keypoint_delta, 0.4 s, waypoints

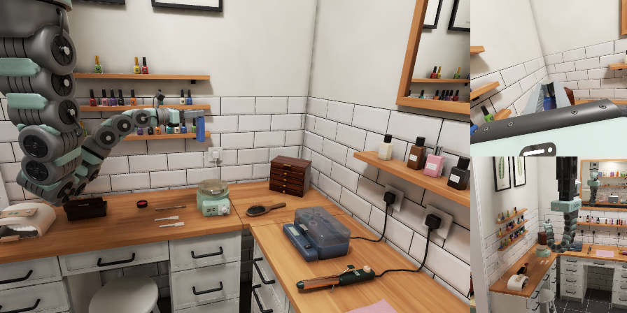R -146 156 1083, 79 0 61, 61 0 -79, 23. Base. Camera 647, 1 30 95, 100 -2 0

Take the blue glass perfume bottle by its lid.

R500500500514499483487499518 B467497508
